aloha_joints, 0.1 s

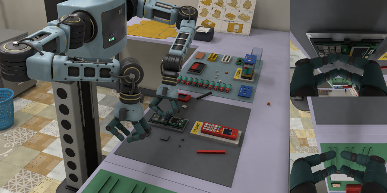R joints 78 91 -84 120 81 -88 29, 372 -419 927, 0 -12 -99, 100 0 0, 7, tips 19 -12 110, 19 12 109, -19 12 109, -19 -12 109. L joints 82 13 -108 99 -101 44 88, 376 -115 833, 0 -46 -89, 100 0 1, 0, tips 19 7 110, 19 -8 110, -19 -6 109, -19 7 109. Torso joints 690. Base. Camera 713 -1099 1492, -34 81 -48, 92 39 0
[1.434, 0.231, -1.892, 1.727, -1.761, 0.773, 1.541, 0.00, 0.019, 0.007, 0.110, 0.019, -0.008, 0.110, -0.019, -0.006, 0.109, -0.019, 0.007, 0.109, 1.364, 1.595, -1.468, 2.096, 1.414, -1.541, 0.508, 0.07, 0.019, -0.012, 0.110, 0.019, 0.012, 0.109, -0.019, 0.012, 0.109, -0.019, -0.012, 0.109, 0.690, 0.000, 0.000, 0.000]

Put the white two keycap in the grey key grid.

[1.425, 0.227, -1.898, 1.720, -1.771, 0.766, 1.543, 0.00, 0.019, 0.004, 0.108, 0.019, -0.004, 0.106, -0.019, -0.004, 0.108, -0.019, 0.004, 0.108, 1.364, 1.595, -1.468, 2.096, 1.414, -1.541, 0.508, 0.07, 0.019, -0.013, 0.109, 0.019, 0.012, 0.109, -0.019, 0.011, 0.108, -0.019, -0.012, 0.109, 0.690, 0.000, 0.000, 0.000]
